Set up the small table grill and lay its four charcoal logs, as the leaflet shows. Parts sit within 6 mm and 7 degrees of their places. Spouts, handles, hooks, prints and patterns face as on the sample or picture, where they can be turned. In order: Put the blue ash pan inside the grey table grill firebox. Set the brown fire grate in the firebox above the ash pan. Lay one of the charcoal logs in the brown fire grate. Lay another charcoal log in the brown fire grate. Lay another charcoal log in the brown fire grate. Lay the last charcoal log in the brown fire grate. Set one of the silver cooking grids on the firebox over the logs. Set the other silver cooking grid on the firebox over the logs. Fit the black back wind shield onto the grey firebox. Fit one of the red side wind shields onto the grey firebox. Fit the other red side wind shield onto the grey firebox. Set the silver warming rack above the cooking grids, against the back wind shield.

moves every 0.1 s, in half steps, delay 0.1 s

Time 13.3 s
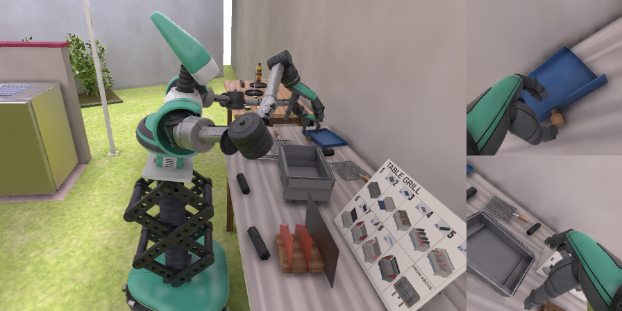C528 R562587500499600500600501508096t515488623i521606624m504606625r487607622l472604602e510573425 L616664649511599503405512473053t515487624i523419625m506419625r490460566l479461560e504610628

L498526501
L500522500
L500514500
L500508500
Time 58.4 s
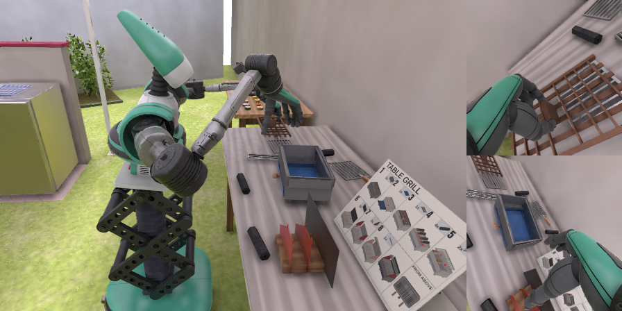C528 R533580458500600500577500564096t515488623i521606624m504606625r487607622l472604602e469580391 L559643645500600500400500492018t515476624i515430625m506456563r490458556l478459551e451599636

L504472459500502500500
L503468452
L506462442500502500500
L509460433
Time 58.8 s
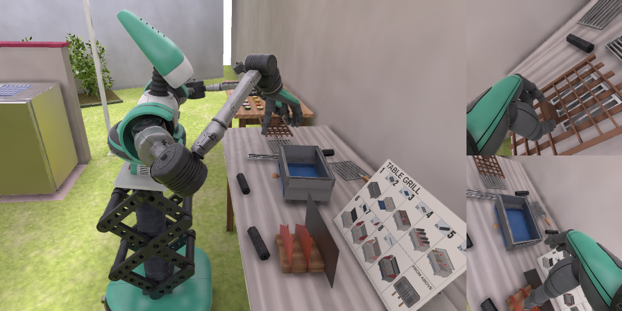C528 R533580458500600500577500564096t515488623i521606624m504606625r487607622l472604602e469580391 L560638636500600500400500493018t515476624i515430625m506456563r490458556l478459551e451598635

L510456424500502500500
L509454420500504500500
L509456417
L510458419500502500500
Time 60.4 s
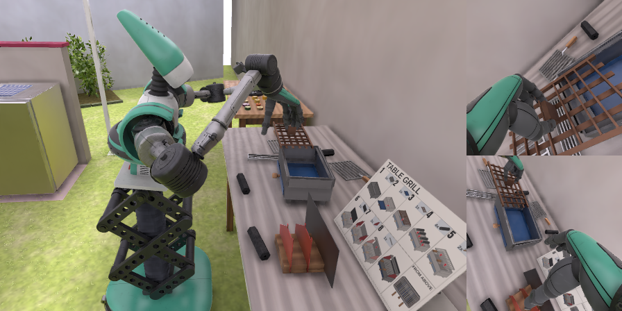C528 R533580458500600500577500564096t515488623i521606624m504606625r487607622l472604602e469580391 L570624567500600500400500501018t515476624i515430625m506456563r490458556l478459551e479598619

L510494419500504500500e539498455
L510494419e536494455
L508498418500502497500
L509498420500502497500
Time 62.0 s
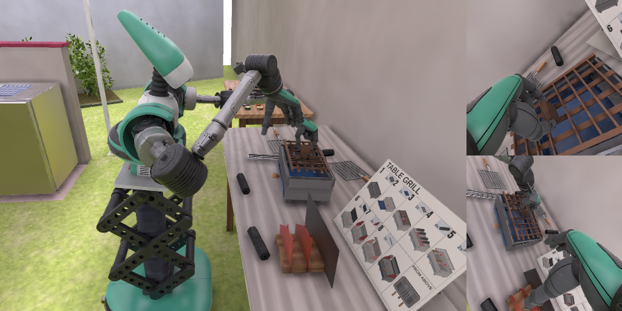C528 R533580458500600500577500564096t515488623i521606624m504606625r487607622l472604602e469580391 L576628525500600500400500505018t515476624i515430625m506456563r490458556l478459551e497599590

hold
L497490502
hold
hold
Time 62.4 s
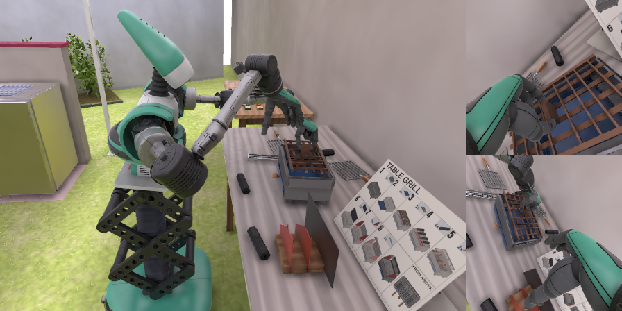C528 R533580458500600500577500564096t515488623i521606624m504606625r487607622l472604602e469580391 L576627525500600500400500505018t515476624i515430625m506456563r490458556l478459551e497599590

hold
L498492501
L501494502
L501498502
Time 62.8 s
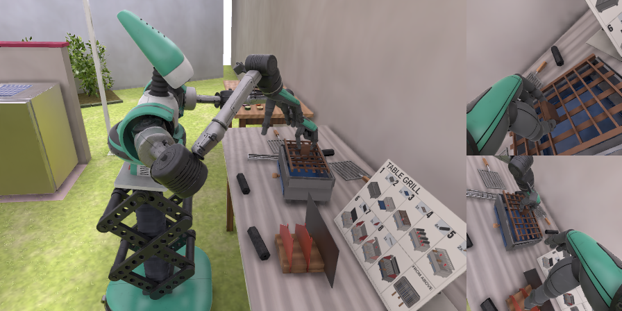C528 R533580458500600500577500564096t515488623i521606624m504606625r487607622l472604602e469580391 L576628525500600500400500505018t515476624i515430625m506456563r490458556l478459551e497599590

L500502500
L497502500
L497502500
L497502500
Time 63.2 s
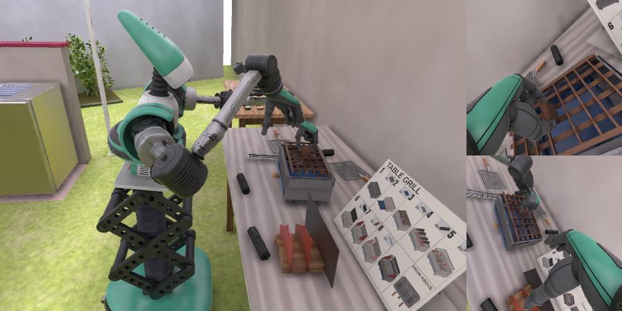C528 R533580458500600500577500564096t515488623i521606624m504606625r487607622l472604602e469580391 L576630525500600500400500505018t515476624i515430625m506456563r490458556l478459551e497600590

L498502501e498498504
L498502501502502499500e498498504
L497502500e498502501
L496504498500500500500e498502501
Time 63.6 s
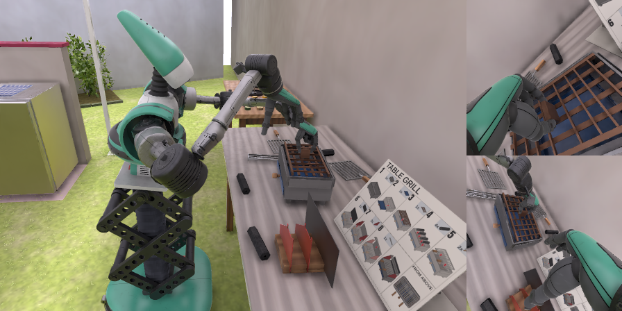C528 R533580458500600500577500564096t515488623i521606624m504606625r487607622l472604602e469580391 L576632526500600500400500506018t515476624i515430625m506456563r490458556l478459551e496600590

L497502500e498502501
L498502501e498502501
L497502500e498502501
L497504500e498502501
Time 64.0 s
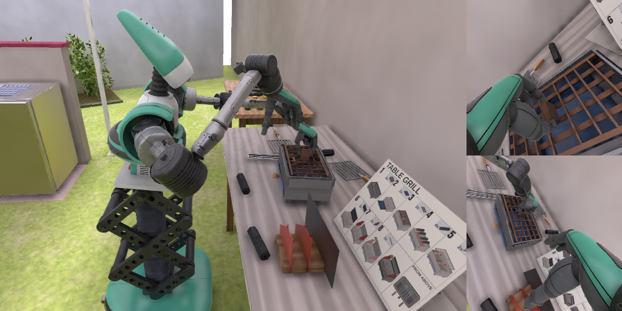C528 R533580458500600500577500564096t515488623i521606624m504606625r487607622l472604602e469580391 L576634526500600500400500506018t515476624i515430625m506456563r490458556l478459551e496601590

L497502500e498502501
L497498500
hold
hold
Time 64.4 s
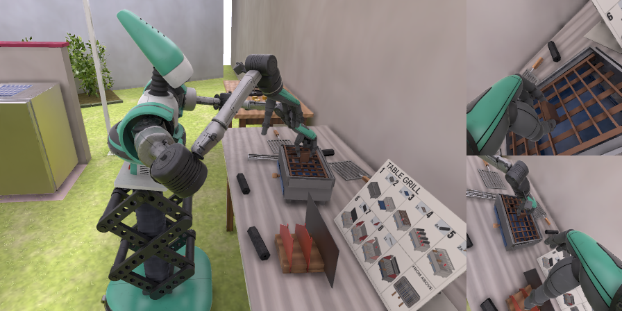C528 R533580458500600500577500564096t515488623i521606624m504606625r487607622l472604602e469580391 L576637526500600500400500506018t515476624i515430625m506456563r490458556l478459551e496602591

L499498498
L499506498
L497518500
L497526500
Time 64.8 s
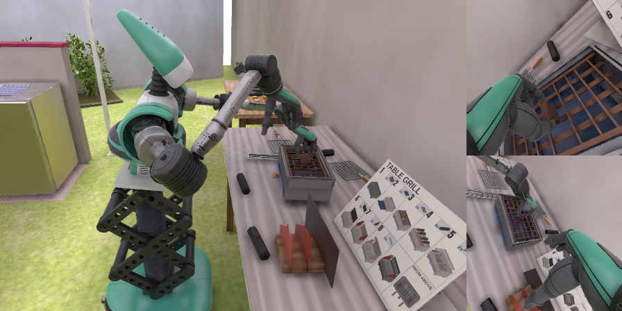C528 R533580458500600500577500564096t515488623i521606624m504606625r487607622l472604602e469580391 L576639525500600500400500506018t515476624i515430625m506456563r490458556l478459551e496603590

L497530500
L498528501
L497522500
L497514500
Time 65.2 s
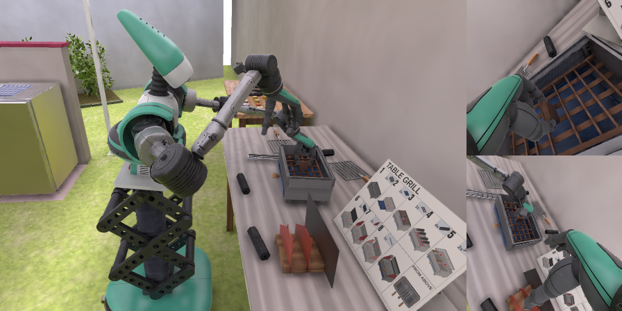C528 R533580458500600500577500564096t515488623i521606624m504606625r487607622l472604602e469580391 L576647526500600500400500506018t515476624i515430625m506456563r490458556l478459551e495606590

L499504498499500498500
L497500500
hold
hold
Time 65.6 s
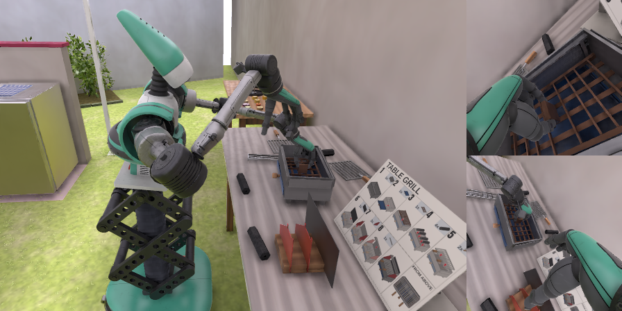C528 R533580458500600500577500564096t515488623i521606624m504606625r487607622l472604602e469580391 L576649525500600500400500506018t515476624i515430625m506456563r490458556l478459551e494608591

hold
L498496501t502479494i503521494
Lt500499500i500501500
Lt500501500i500499500
Lt500501500i500499500
Lt500501500i500499500
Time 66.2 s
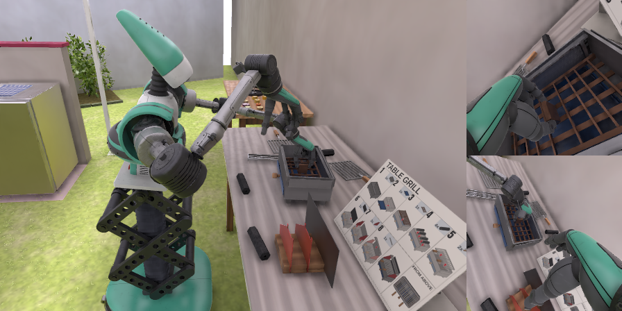C528 R533580458500600500577500564096t515488623i521606624m504606625r487607622l472604602e469580391 L576649525501600500400501506022t515479625i515428626m506456563r490458556l478459551e494608591

Lt500502500i500498500
Lt500509499i500492499m500501504r500501504l500501502
Li500491499m500500506l500502505
Lt500505500i500495500m500499507r501503504
Lm500500506r500501505
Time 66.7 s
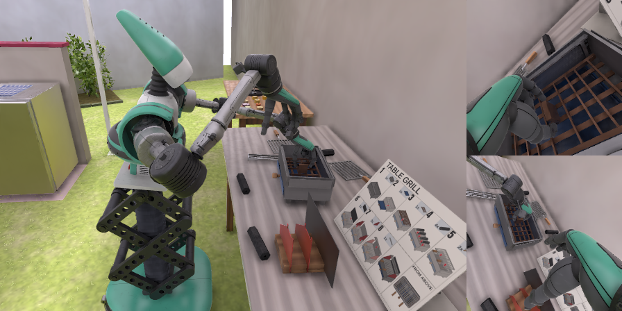C528 R533580458500600500577500564096t515488623i521606624m504606625r487607622l472604602e469580391 L576649525500600500400500506032t515485624i515421625m506456566r490459559l478460553e494608591

Li500502500m500501505r500500504l501500502
L499496498t500499500r500499503
L499490498m500500502r500500502l500500502
L500482500r500500502l500500502
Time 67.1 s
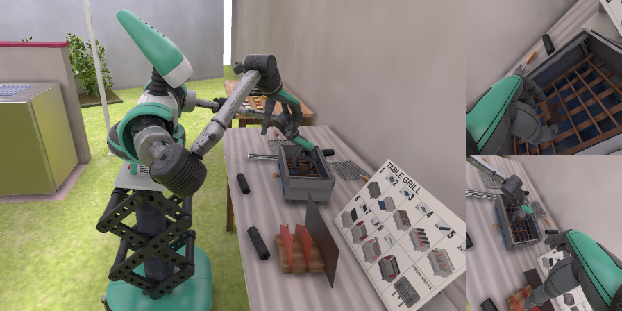C528 R533580458500600500577500564096t515488623i521606624m504606625r487607622l472604602e469580391 L576649525500600500400500506033t515486624i515421625m506457573r490460564l479460557e494608591

L500472500e505482504
L500462500
L500454500
L500452500
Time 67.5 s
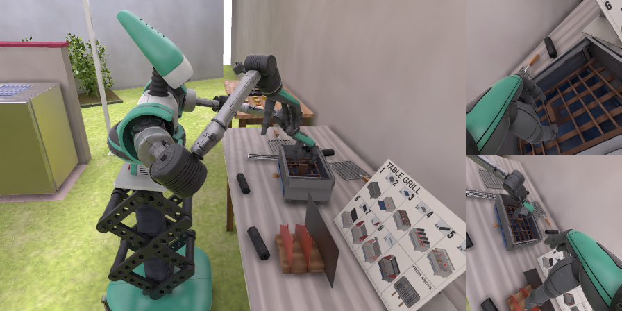C528 R533580458500600500577500564096t515488623i521606624m504606625r487607622l472604602e470580391 L576644525500600500400500506032t515486624i515421625m506456574r490460566l478461559e495605591

L497458500
L497470500
L500482500
hold
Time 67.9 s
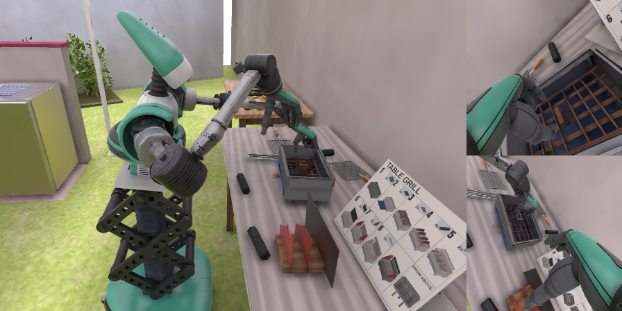C528 R533580458500600500577500564096t515488623i521606624m504606625r487607622l472604602e470580391 L576635525500600500400500506032t515486624i515421625m506456574r490460566l478461559e496602591

hold
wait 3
L500502500
hold
hold
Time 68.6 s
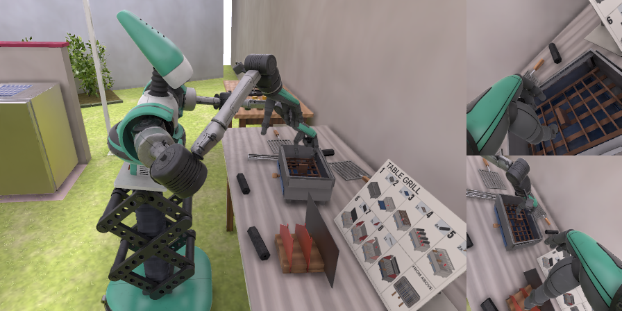C528 R533580458500600500577500564096t515488623i521606624m504606625r487607622l472604602e470580391 L576634525500600500400500506032t515486624i515421625m506456574r490460566l478461559e496601591

L500498500
hold
Li500499500
Lt500503500i501495501m500500504
Lt500511502i503487502m499495523
Lt500520500i505482501m499472544
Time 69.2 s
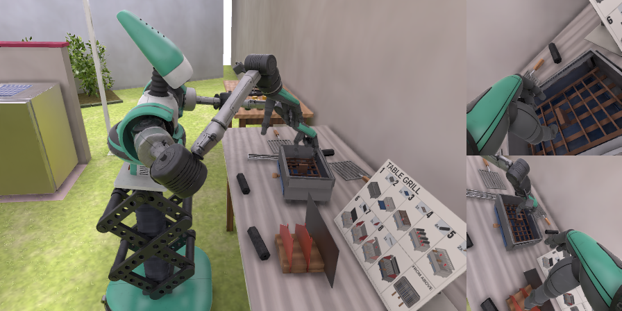C528 R533580458500600500577500564096t515488623i521606624m504606625r487607622l472604602e470580391 L576634525500600500400500506035t515487624i516418626m506457577r490460566l478461559e496601590

Lt500522498i506479498m500448544
Lt500516497i505487497m501448527
Li504493498m501462508
Lm501482500
